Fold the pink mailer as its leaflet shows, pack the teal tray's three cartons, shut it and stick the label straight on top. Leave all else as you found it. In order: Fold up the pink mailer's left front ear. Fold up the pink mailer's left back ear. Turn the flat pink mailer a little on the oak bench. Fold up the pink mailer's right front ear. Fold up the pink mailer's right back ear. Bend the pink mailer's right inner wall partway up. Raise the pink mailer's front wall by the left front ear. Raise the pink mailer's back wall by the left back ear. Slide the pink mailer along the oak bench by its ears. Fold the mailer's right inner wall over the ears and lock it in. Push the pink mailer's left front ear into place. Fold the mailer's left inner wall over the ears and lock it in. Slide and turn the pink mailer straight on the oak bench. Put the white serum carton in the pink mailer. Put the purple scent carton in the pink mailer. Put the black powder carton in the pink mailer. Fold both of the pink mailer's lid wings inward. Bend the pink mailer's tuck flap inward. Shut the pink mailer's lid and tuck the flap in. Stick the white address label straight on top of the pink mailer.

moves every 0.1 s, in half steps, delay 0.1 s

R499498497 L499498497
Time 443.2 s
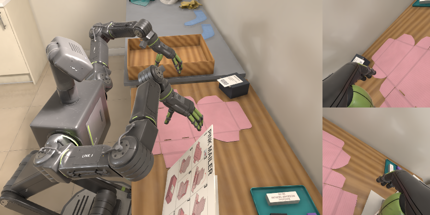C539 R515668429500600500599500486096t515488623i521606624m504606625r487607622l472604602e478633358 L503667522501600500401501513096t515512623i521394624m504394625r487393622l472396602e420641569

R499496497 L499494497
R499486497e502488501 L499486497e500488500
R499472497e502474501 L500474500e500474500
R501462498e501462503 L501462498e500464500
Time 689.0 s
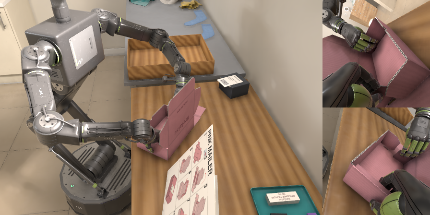C539 R486713438498600495545505589003t516543621i522562625m504561623r488559621l472562609e407650407 L521708484532590472548510587000t516459623i520447625m504448624r488449620l473449609e493657587

hold
Ri498480491m501492497r501494498
R499498502500500500500
hold
Rt503526486
hold
R500496500 Lt502468483m500506498r501503499
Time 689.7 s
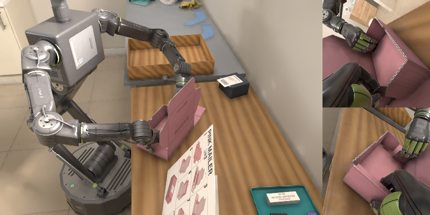C539 R485713438499600497545504589003t516543621i520562625m504561624r488559621l472562609e406650407 L521708484532590472548510587000t515459623i520447625m504448624r488449620l473449609e493657587

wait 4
R499498497
hold
Rt503527486i499478491m500490496r500494498l500499500
Lt502468483i499527485m501507497
hold
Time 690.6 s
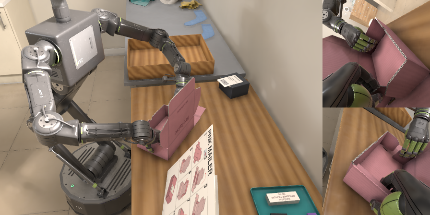C539 R486713437499600497544504589003t516543621i519562625m504561624r488559621l472562609e406650407 L521708484532590472548510587000t515459623i520447625m504448624r488449620l473449609e493657587

R498496499508500495500
R498496496520500491500
R494498494529502488500
R495498492531502484500e477520499
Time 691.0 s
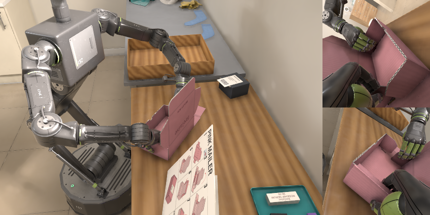C539 R485713437502600504544496590002t515543622i517562625m503561624r487559621l472561609e404652406 L521708484532590472548510587000t515459623i520447625m504448624r488449620l473449609e493657587

R497496493523500486500
R498496496511500493500t503525487i503477490m501489494r501492497l500497499
hold
Lt501468483i498527484m500506497r500504498
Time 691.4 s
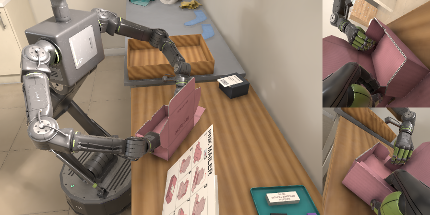C539 R485713437510597520543478588002t514544621i516562625m503561624r487560622l472562610e401655407 L521708484532590472548510587000t515459623i520447625m504448625r488449620l473449609e493656587

hold
R500496500
hold
Rt501510497i504484494m502485492r500494500l501497500
Rt501511497r501491500l502496500
Rl502495500
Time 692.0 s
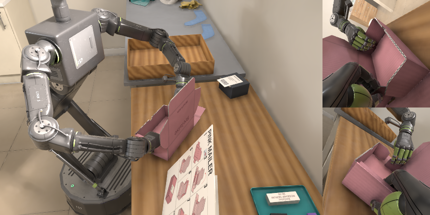C539 R485713437510598520543478588003t515543622i518561625m504560624r487559623l472560610e401655407 L521708484532590471548510587000t515459623i521447625m504448624r487449620l473449609e493656587

Rr502489497l502495499
Rm500488493r502488494l502496498
Ri501486495r501492495l501499498 Lt501469484r501505497
hold
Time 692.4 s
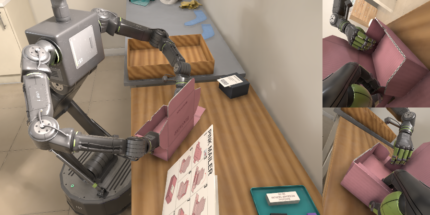C539 R485713437510598520543478588003t516540624i519560624m504558624r488556623l474558609e401655407 L521708484532590471548510587000t515459623i521448625m504448624r487449620l473449609e493656587

hold
Rr500500499l498501501
Rt500513495i500486494r500499498l497502502
Rt500513496i501485494r500498497l497502502
Rt500512497r500496497l499500500
Rr500494497l501499499
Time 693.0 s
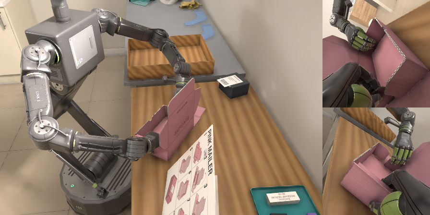C539 R485713437510597520543478587003t516540624i521560625m504559624r487558621l471561610e401655407 L521708484532590472548510587000t515459623i521448625m504448624r487449620l473449609e493656586

Ri499484493r500493498 L496512507t500483493i499515493m501503499r501503499
L494508510t500501500i500501500m500501500r500501500
L493504512501498503500t500502500i499498500m500498500r500498500l500498500
L493498512501498503500t500503499i497495500m499496499r500496500l500495500
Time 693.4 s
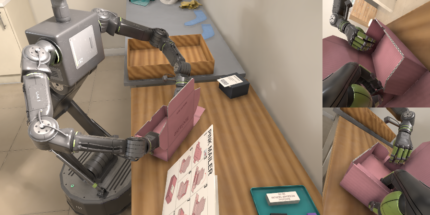C539 R485713437510597520543478587004t516539625i522559625m504558623r486556621l472560609e401655407 L521708485532591472548510587000t514462624i523448625m504447625r487447621l473449609e493656587

L496496510t501509500i500488501m500488500r500492500l499488500
L497496505t501517500i499483500m500482500r500486500l500481500
L500496504t501513501i499486500m500486501l500484500
L502496508t500507501r500490501l500490500
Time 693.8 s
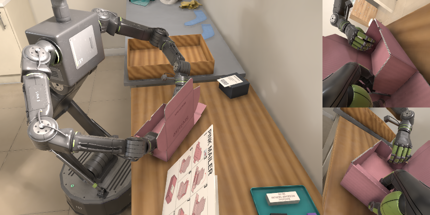C539 R485713436510598520543478587004t516538625i522558624m504556622r487554621l472560609e401655406 L520707486531591472548510587027t515474624i521434625m504432625r487435621l472433609e493656589

L504496509l500496500
Ll500498500
L499498502
Lm501500500
L491496506503500507500
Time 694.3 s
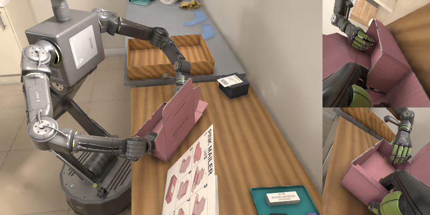C539 R485713436510597520543478587004t516538625i522558624m504556622r487554621l472560609e401655406 L521707487531591472547510587035t515478625i521429625m503429625r487428622l472426609e493656590

L480494513508502517500
L471492520514504523500
L468492520516504527500
L468492520515504528500
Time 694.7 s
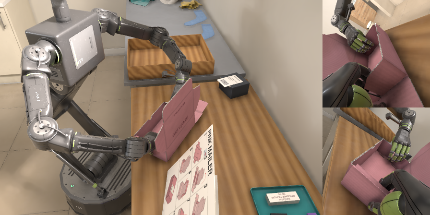C539 R485713436510597520543478587004t516538625i522558624m504556622r487554621l472560609e401655406 L517707490521595478548510587035t515478625i521429625m504429625r487428622l472426609e493655589

L471494520513502527500
L478496517511502521500
hold
hold
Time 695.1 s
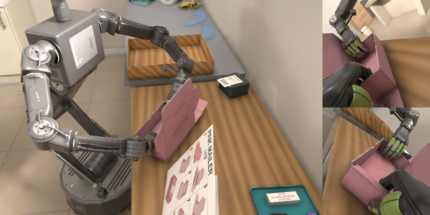C539 R485713436510597520543478587004t516538625i522558624m504556622r487554620l472560609e401655406 L510706494502599487548510587035t515478625i521429625m504429625r487428622l472426609e494654588

L499498502
hold
hold
hold
L500500504
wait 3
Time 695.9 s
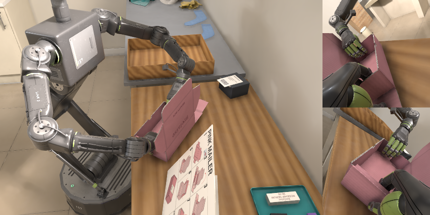C539 R485713436510597520543478587004t516538625i522558624m504556622r487554620l472560609e401655406 L510706494501599488548510587035t515478625i521429625m504429625r487428622l472426609e494654588

L508498495500504500500t500494500i500504500m500505500r500505500l500505500
L516498489500510500500
L520496484500512500500t500494500m500505500r500505500l500505500
L517496485500512500500t500495500i500504500m500505500r500505500l500505500
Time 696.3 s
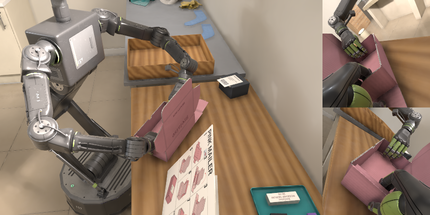C539 R485713436510597520543478587004t516538625i522558624m504556622r487554620l472560609e401655406 L513706493500599488552510585026t515473625i521432625m504433625r487433622l472431609e494654585

L510496492t500495500m500505500r500505500l500505500
Lt500495500i500504500m500505500r500505500l500505500
Lt500495500i500504500m500505500r500505500l500505500
Lt500495500i500504500m500505500r500505500l500505500
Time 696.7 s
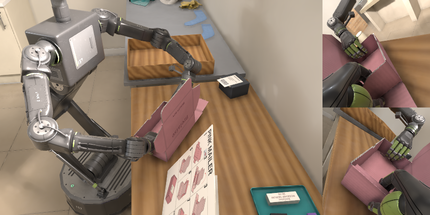C539 R485713436510597520543478587004t516538625i522558624m504556622r487554620l472560609e401655406 L515706491500599488555510583015t515467625i521436625m504439625r487439622l472437609e495654580

Lt500495500i500504500m500505500r500505500l500505500
Lt500495500i500504500m500505500r500506500l500505500
Lt500495500i500504500m500505500r500506500l500506500
L497500501t500495500i500504500m500505500l500505500
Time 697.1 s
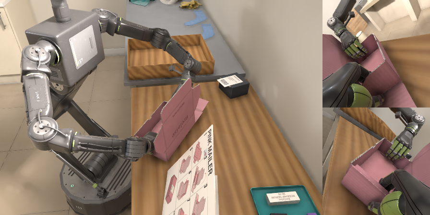C539 R485713436510597520543478587004t516538625i522558624m504556622r487554620l472560609e401655406 L515706491500599488555510583003t515462625i521442625m504445625r487445622l472443609e495654580

L498504496t500499499i500504500m500500499
L499508490t500499499i500504500m500500499
L501510491i500505500
Rr501503501 L500512496t501490497i500503499m500503499r500502500l500502500
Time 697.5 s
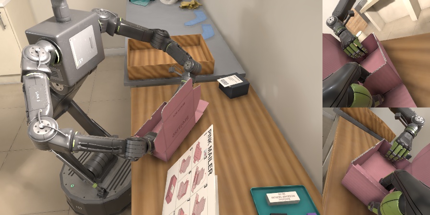C539 R485713436510597520543478587004t517538625i522558624m504556622r487554620l472560609e401655406 L515708489500599488555510583001t515462625i521446626m504445625r487448622l472447609e494654578

Rt499514496m501490494r502505502 L501512498t503474490i499510495m500507497
Rt500513496i499485493m501489493r503507503 L499512497t505462480i499517491m500511495
Rm501488492r501502501 L499506497t506460477i499520490m501513493
Rt499513497r499498499 Lm501515492r500501500
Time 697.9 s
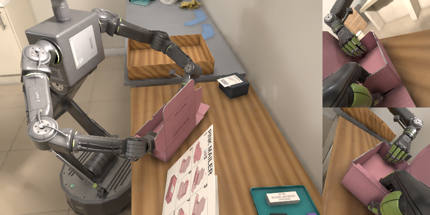C539 R485713436510598520543478587004t517537626i523557624m504555622r489560623l472560609e401655406 L515711489500599488555510583000t514458624i518446625m503445626r487450622l472449609e494656577

Rt499513497m500488492 Li501521490
Lt507463478
hold
hold
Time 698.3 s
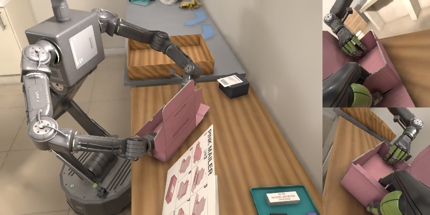C539 R485713436510598520543478587004t517534627i523555623m502552620r488556621l472560609e401655406 L515710489500599488555510583000t514458624i520446625m501445626r487451622l472449609e494656576

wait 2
Lt503479491i500511495m503508496
Lt499500500i500501500m500501500
Lt500502500i500498500m499498500r500498500l500498500
L499500502t500504500i499496500m498496500r500495500l500495500
Lt501510499i500489500m499490500r500488500l500487500
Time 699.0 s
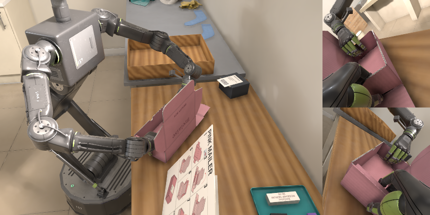C539 R485713436510598520543478587004t517534627i523555623m502552620r487556621l472560609e401655406 L515710488500599488555510583001t513461624i520445625m500444626r487450622l472448609e494656576

Lt501511499i500490500m501492499r501490500l500490500
Lt501507500i501496500m503496499r501494500
Lr500495500l500496500
Lm502501500
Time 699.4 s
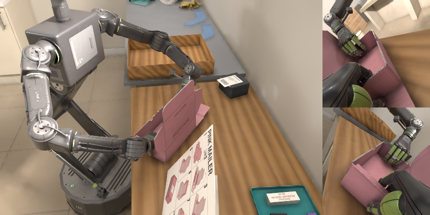C539 R485713436510598520543478587004t517534627i523555623m502552620r487556621l472560609e401655406 L515711488500599488555510583019t514470624i521436625m502435625r488440622l472437609e494656576

hold
R500498504494502501500 L498494503m501501500
R501500506483500508500 L496488507
R501500506480500509500 L495484508e504488512
